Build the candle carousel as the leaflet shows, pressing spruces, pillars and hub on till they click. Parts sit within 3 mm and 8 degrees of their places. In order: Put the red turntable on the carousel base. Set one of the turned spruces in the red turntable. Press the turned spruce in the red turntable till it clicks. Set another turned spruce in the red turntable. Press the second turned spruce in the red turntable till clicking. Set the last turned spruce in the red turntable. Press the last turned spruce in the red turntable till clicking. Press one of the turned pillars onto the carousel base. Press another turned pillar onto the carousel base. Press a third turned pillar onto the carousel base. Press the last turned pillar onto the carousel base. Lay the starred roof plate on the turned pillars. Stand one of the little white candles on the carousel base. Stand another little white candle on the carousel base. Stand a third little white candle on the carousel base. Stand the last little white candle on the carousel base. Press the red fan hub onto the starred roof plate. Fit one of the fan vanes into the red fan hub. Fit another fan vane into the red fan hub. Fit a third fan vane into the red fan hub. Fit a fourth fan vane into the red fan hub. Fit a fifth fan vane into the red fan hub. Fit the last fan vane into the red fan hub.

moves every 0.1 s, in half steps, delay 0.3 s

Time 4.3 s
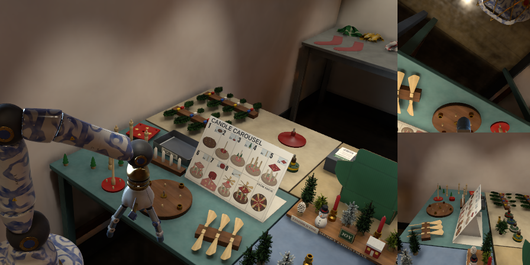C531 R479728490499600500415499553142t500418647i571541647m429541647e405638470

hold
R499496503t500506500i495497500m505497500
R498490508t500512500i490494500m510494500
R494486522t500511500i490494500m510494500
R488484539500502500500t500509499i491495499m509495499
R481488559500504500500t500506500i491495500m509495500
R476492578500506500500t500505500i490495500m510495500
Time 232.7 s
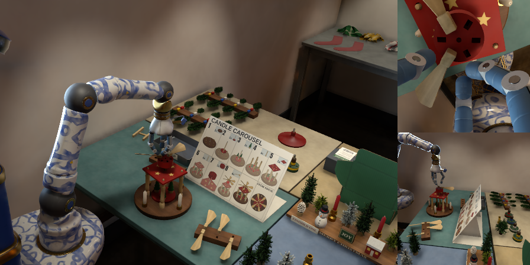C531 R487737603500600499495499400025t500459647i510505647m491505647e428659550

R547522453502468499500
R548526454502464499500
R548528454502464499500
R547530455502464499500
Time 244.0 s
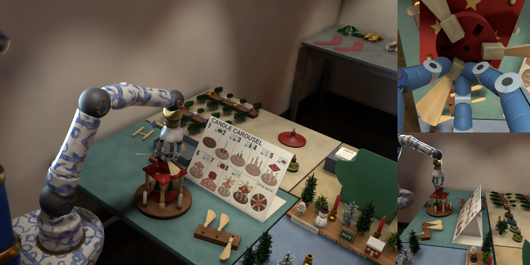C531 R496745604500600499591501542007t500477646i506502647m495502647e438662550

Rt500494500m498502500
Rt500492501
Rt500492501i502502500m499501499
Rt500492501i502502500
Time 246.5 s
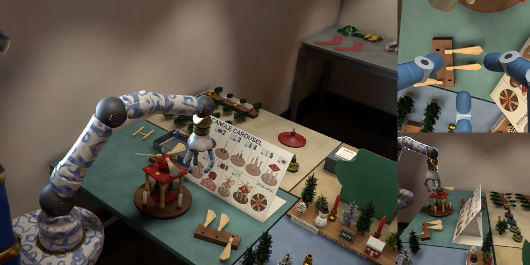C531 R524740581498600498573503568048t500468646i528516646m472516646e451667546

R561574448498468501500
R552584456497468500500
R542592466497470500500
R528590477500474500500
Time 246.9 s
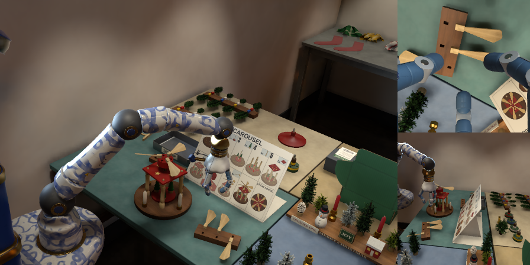C531 R539753568497600496554505584048t500468646i528516646m472516646e464675543

R515582486500480500500
R506564495
R501548502499496498500
R498532501
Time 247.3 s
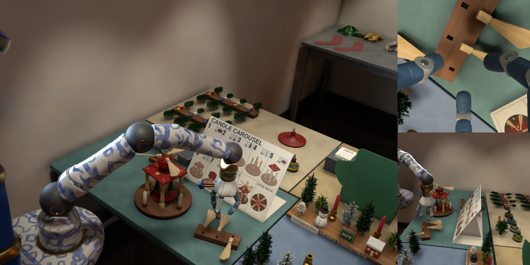C531 R547773561496600495535506593048t500468646i528516646m472516646e474684541

R500518500
R500508500500500500500
hold
hold
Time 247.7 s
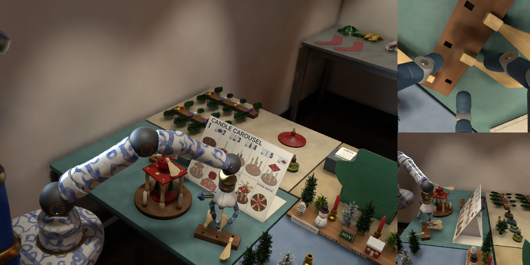C531 R548782561497600494532506595048t500468646i528516646m472516646e477688542

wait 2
R499508498t500505500i496498500m504498500
R497516500t500510500i491495500m509495500
R498524501t500511500i490494500m510494500
R498526501t500511500i490494500m510494500
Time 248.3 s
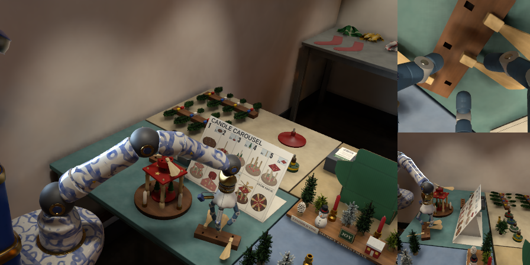C531 R548783561497600494532506595047t500468646i527516646m472516646e478689542

R498524501502500499500t500503500i497498500m503498500
R500522500t500504499i495497498m506497498
R500516500t500502500i498499500m502499500
R500510500t500504500i497498500m504498500
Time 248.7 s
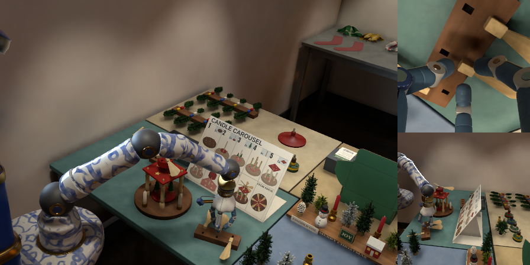C531 R547788561497600494532506595022t500482646i517510647m483510647e479690542

Rt500503501i497499501
R500502500t500501499i498499499m502499499
Rt500503498i494497497m506497497
Rt500507496i490495494m510495494
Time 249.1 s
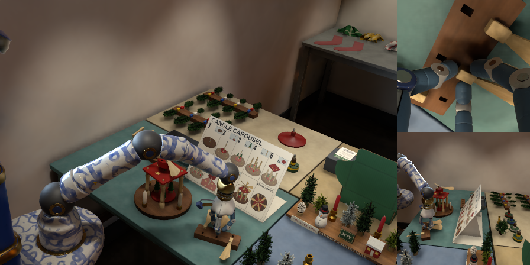C531 R547792561497600495532506595015t500485646i514508646m486508646e480692542

hold
hold
Rt500505498
hold
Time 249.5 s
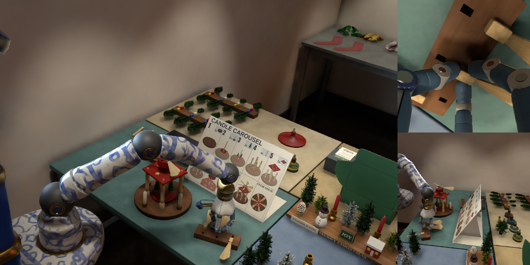C531 R547792561497600495532506595011t500487645i512507645m488507645e480692542

Rm509496496
R500498500
R500490500
R500478500
R499462498
R500446500500502500500
R497430502500510500500
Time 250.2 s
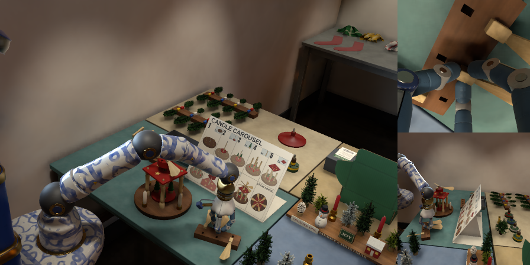C531 R548791561497600495532506595011t500488645i512506645m488506645e479691542

R492422506500520500500
R484424515500528500500
R475430523502532499500
R465438531502536499500
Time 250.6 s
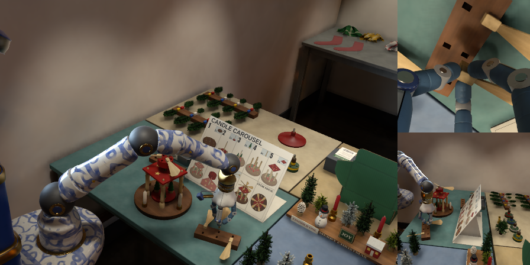C531 R547780561497600495535505594010t500488645i512506645m488506645e476687542

R461442531500538500500
R459448535500536500500
R457452539502534499500
R455452541502536499500
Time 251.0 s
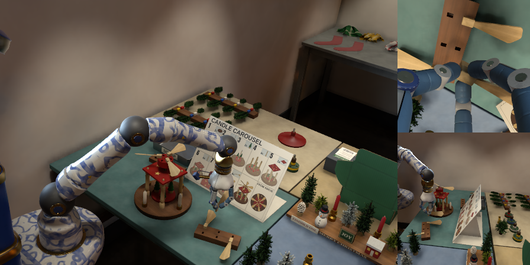C531 R543766565498600496553504585010t500488645i512506645m488506645e469679543

R455454541500536500500t500504498i490497495m510497495
R454458542500536500500
R451458544502536499500
R451460544502536499500
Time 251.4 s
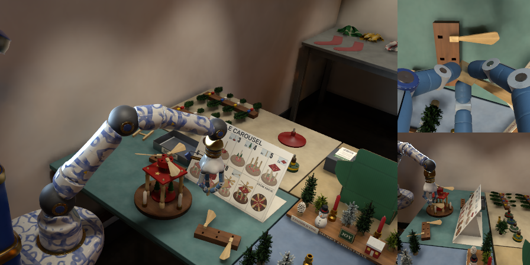C531 R533753574498600497577503564010t500488645i512506645m488506645e460672546

R449464543500536500500
R451466544500536500500
R449466545502536499500i490497496
R449468545503536500500
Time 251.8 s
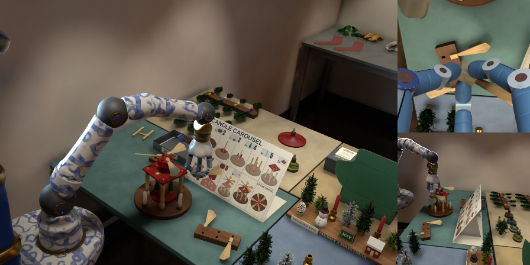C531 R522744584499600498591502540010t500488645i512507645m488506645e451667548

R447472547503534500500
R449476548502532499500i490497495m510497495
R447480547500528500500
R454490542501518502500
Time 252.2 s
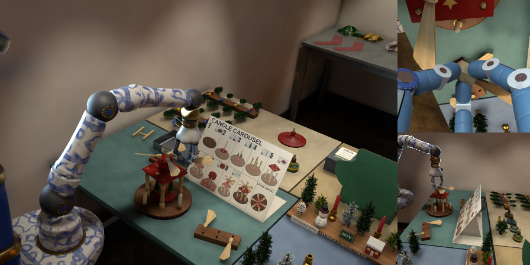C531 R511736594499600499599501514010t500488645i512507646m488507645e443664550

R463502535501510502500
R477516522
R487524512
R494522505m510498495
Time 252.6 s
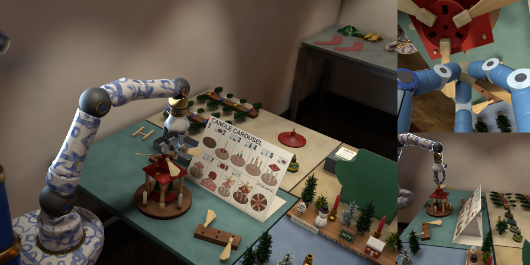C531 R499732604500600499600500494010t500488645i512507645m488507645e438662551

R498516501
R500508500
hold
hold
